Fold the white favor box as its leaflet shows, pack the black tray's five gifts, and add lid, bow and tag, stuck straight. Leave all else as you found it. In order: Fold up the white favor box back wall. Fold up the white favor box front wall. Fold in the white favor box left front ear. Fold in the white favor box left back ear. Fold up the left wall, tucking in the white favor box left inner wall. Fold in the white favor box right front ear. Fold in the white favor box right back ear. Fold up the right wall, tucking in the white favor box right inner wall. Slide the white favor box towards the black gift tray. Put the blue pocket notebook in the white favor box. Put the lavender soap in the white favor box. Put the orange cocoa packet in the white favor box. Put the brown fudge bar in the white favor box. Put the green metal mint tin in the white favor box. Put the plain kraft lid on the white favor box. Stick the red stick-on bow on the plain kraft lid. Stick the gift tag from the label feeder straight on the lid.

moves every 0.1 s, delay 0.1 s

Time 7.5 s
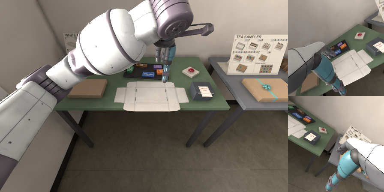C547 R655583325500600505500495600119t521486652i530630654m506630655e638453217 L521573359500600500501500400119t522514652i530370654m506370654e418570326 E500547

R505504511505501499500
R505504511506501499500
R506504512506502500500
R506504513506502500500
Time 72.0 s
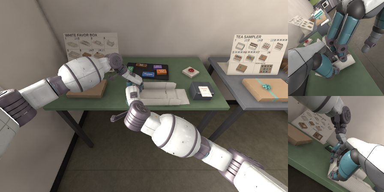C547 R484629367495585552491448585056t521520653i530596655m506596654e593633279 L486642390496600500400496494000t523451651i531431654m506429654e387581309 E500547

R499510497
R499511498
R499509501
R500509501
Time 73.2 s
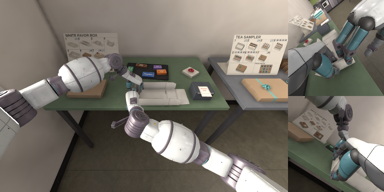C547 R483636366495583556491444582058t521520653i530596655m505600654e594635276 L485642390496600500400496494000t522450651i531430654m506429654e387581309 E500547

Rm501493502
hold
Rm501492501
Rm500492501
R500509504m500491501
R500504504
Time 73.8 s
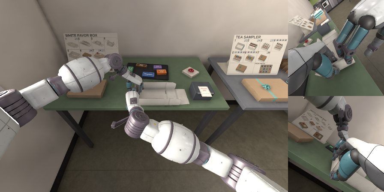C547 R483635365495583556491444582057t521520653i530596655m506599655e594635276 L485642390496600500400496494001t522450651i531430654m506429654e387581309 E500547

R501497503m501491500
R502490502 Lt503477490i498515494m500508497
R506486499e505494506 L499505500t501492497i499505498m500503499
R511486496m500503499e511493503 L499504500t500501500i501500500m500499500
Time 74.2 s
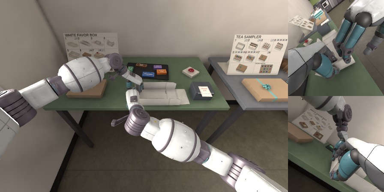C547 R484633365494584554491446584053t521520653i530596655m506591655e594635276 L486642389496600500400496494001t523450651i531430654m506429654e387581309 E500547

R515489495m499506499e514494499 L500503500500499500500i501500500
R517492495e515495496 L500501500500499499500i501499500m500499500
R516493495499500500500e515495496 L500500500t500500499i500499500m500499500
R517493496498500500500t500502500i500498500m500498500e515494498 L500499500t500502500i500497500m500497500
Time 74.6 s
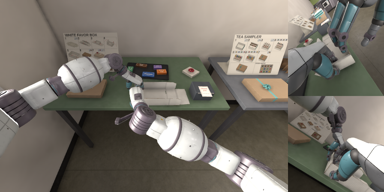C547 R490628363494585553491447584055t521520653i530596655m506595654e600632276 L486642389496600500400496493005t522453652i531428654m506427654e387581308 E500547

R517493499496500499500t500506500i500495500m500495500e513492501 L500500500500500499500t500508501i499493500m500493500
R518494502494500499500i500495500e512491503 L500500500t499514501i499489500m500490500
R518495505492501499500t500505500i500495500m500496500e510489506 Lt499515501i499488500m500489500
R518497507490501499500t500507499i500495500e509488509 Lt499514501i500488500m500489500
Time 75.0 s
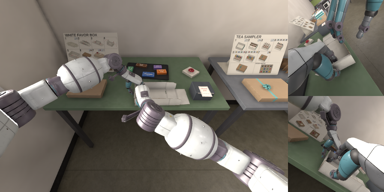C547 R497625362495587548491451587047t522524653i530592655m506591654e606629276 L486642389497600500400497493020t522460652i531421654m506420654e387581308 E500547

R518496508489501499500t499500500i500499500m500499500 L500500500500500499500t500511501i500490500m500490500
R518496508489500499500t500499500 Lm500494500
R518496508489500499500i500501500
R518496508490500499500 L500499500t500502500
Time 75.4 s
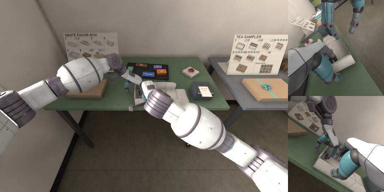C547 R505623365496594534491465593042t521527653i530589655m506589654e609624280 L486642389498600500400498493047t521475653i530408654m506407654e386582307 E500547

R519496508490501499500 L500499500500500499500
R518496507489501499500e507487510
R518495508489500499500e507486511
R518496508489500499500e506487510
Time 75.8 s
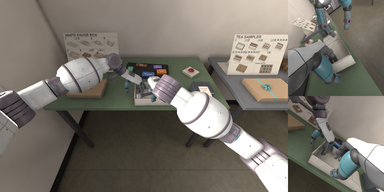C547 R513622368498598519491481598043t521526653i530589655m506589654e612619284 L486642389499600500400499493050t521477653i530407654m506407654e386582307 E500547

R517497508490500500500 L499500500500500499500
R516496507491500499500
R512497505493501499500
R507498503496501500500
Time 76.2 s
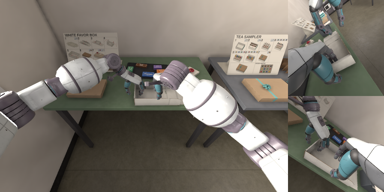C547 R521620370499600504490496599043t521526653i530589655m506589654e614614288 L485641389500600500400500493050t521477653i530407654m506407654e386582307 E500547

R503500502498500500500
hold
hold
hold
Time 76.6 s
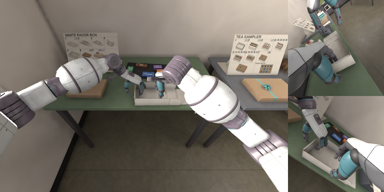C547 R523620371500600500491500600043t521526653i530589655m506589654e614612289 L486641389500600500400500493050t521477653i530407654m506407654e386582307 E500547

hold
hold
R500500499
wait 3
R502501499 L500496500
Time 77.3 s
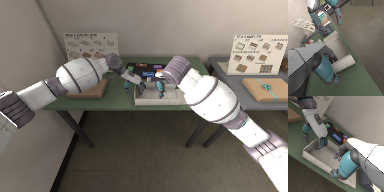C547 R523620371500600500491500600043t521526653i530589655m506589654e615613289 L486641389500600500400500493050t521477653i530407654m506407654e386582307 E500547

R505501498 L500491500
R509501496 L500484501
R511502494500499500500 L501479501500501500500
R513503493 L502477502
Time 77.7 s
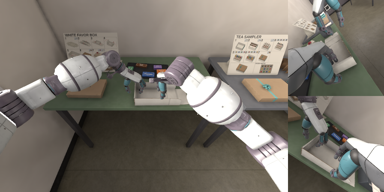C547 R526620370500600500491500600043t521526653i530589655m506589654e617612287 L486636390500600500400500494050t521477653i530407654m506407654e386581307 E500547

R514503493500499500500 L505478503499501500500e503488507
R514502493 L512483508
R514503493 L519490512
R515503493499499500500 L524495515
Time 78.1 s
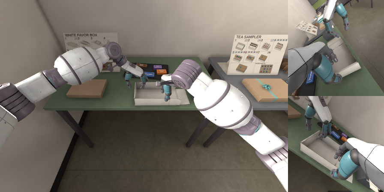C547 R531621367500600501490499599043t521526653i530589655m506589654e622612282 L489628392500600500400500495050t521477653i530407654m506407654e388576311 E500547

R515503493 L526497517
R514502493500499500500 L524501515
R514503493 L519506511
R514502493500499500500e516493488 L511512507
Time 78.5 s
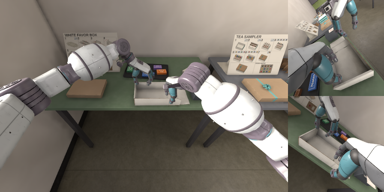C547 R538622363500600500488500599043t521526653i530589655m506589654e628611277 L499627399500600499400500495050t521477653i530407654m506407654e399576317 E500547

R513503492 L505519503e506505501
R514502492500499500500 L502523501
R514502493 L500524501
R514502494 L500524500
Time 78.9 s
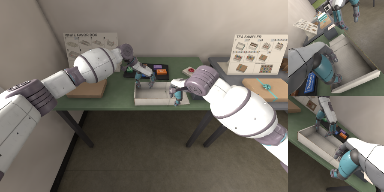C547 R544623360500600501487500599043t521526653i530589655m506589654e635608271 L502636400500600499400500495050t521477653i530407654m506407654e403578318 E500547

R514504493499499500500 L500522500
R514503493 L500517500
R514502493500499500500 L500513499
R513502493 L500509500
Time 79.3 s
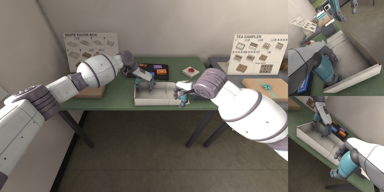C547 R550625357500600500485500599043t521526653i530589655m506589654e640606265 L502644400500600499400500495050t521477653i530407654m506407654e405583317 E500547

R513502493500499500500 L500508500
R510502495 L500506500
R506502497 L500505500
R502501499
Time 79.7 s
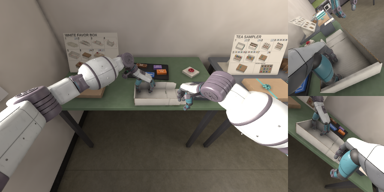C547 R555625355500600500484500599043t521526653i530589655m506589654e645603260 L502647400500600500400500495050t521477653i530407654m506407654e405585317 E500547

hold
Li499500501
hold
hold
L499507500t501499500
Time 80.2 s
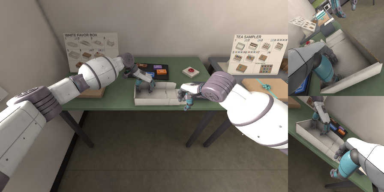C547 R555626355500600500484500599043t521526653i530589655m506589654e646603260 L502647400500600500400500495050t521478653i530408655m506407654e406585317 E500547

R500502501 L499508500i500499500
R500507502 L499510500i500498500
R499515504 L499512500t501498500
R500526507 L499513500
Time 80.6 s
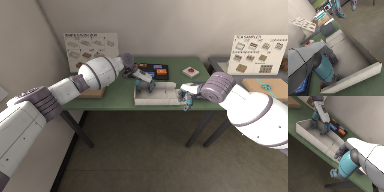C547 R555627355500600500484500599043t521526653i530589655m506589654e646604260 L502647400500600500400500495050t521478653i530408655m506407654e406585317 E500547

R501533512 Le499501499
R502525522
R501514530
R493506533 Li500498500
